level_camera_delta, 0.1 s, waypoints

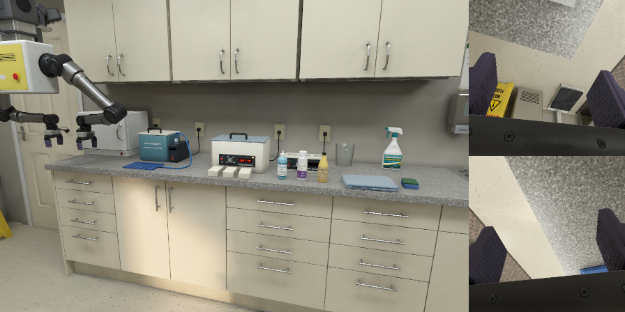R -973 329 1792, 0 100 0, 43 0 90, 94. L -1257 329 1894, 0 100 0, -13 0 -99, 94. Base. Camera 459, 0 21 98, 100 0 0

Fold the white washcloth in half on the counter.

R496504506500501500500 L503504502 B500500499
